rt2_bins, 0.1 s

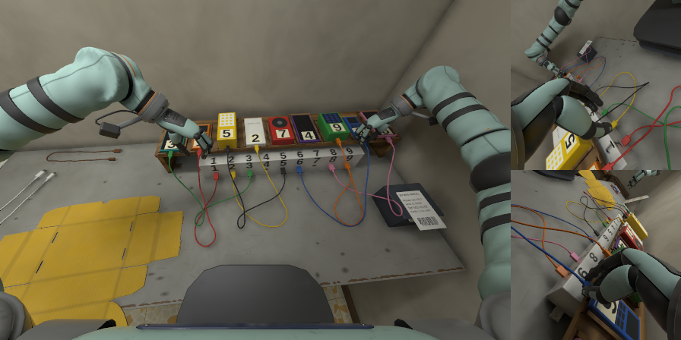R 546 -373 128, 1 0 -100, -9 100 0, 7, tips 14 28 104, 21 48 106, 3 48 104. L 407 148 217, 0 0 -100, 4 100 0, 28, tips 13 -19 104, 20 -60 105, 6 -60 105. Base. Head 0 48. Camera 123 -1 535, 59 0 -81, 0 -100 0

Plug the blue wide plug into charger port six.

0 128 128 128 128 128 128 227 127 127 128 128 129 128 128 129 128 128 128 128 128 128 128 165 128 128 128 128 128 128 128 128 128 128 128 128 128 128
